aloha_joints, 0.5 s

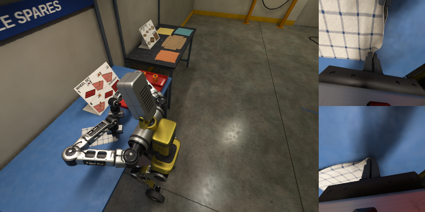R joints 107 34 -107 116 -72 68 139, 350 -59 22, -10 19 -98, -88 -47 0, 2. L joints 100 27 -96 128 -85 82 39, 290 49 23, 2 -2 -100, -88 -47 -1, 3. Torso joints 313. Base. Camera -219 475 1005, 25 -63 -74, -93 -37 0
[1.751, 0.465, -1.677, 2.242, -1.481, 1.438, 0.682, 0.03, 1.865, 0.588, -1.865, 2.028, -1.263, 1.186, 2.422, 0.02, 0.313, 0.000, 0.000, 0.000]

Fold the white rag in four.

[1.740, 0.462, -1.687, 2.242, -1.498, 1.431, 0.686, 0.04, 1.865, 0.587, -1.865, 2.026, -1.262, 1.188, 2.421, 0.00, 0.313, 0.000, 0.000, 0.000]
